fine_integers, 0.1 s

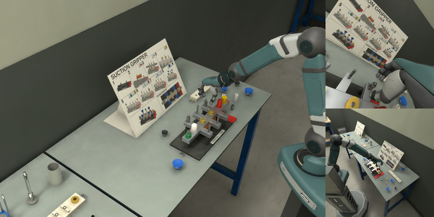R 264 -484 943, 3 -4 -100, 35 -94 5, 40, tips 15 19 124, 24 74 125, 6 74 125. Base. Camera 898 680 1906, -27 -74 -62, -95 31 5
26385,-48373,94262,30445,5508,274,3968,1474,1950,12420,2374,7418,12547,612,7417,12524,0,0,0

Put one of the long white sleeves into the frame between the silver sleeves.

24442,-49786,96941,30551,5169,-8,4231,1481,1781,12418,2371,7521,12543,608,7521,12521,13,0,6
